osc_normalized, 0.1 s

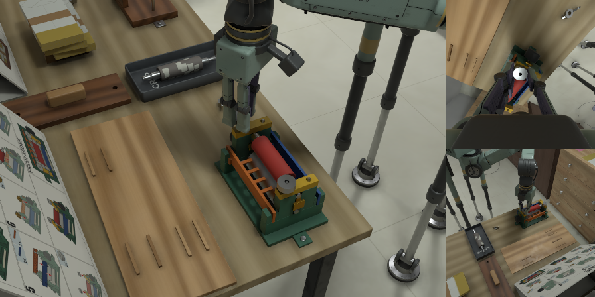R 690 -72 912, 0 0 -100, -99 -14 0, 25. Camera 1224 328 1514, -54 -44 -72, -65 76 2

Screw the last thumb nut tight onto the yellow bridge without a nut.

[-0.001, 0.000, -0.014, 0.000, 0.000, 0.000, 0.72]
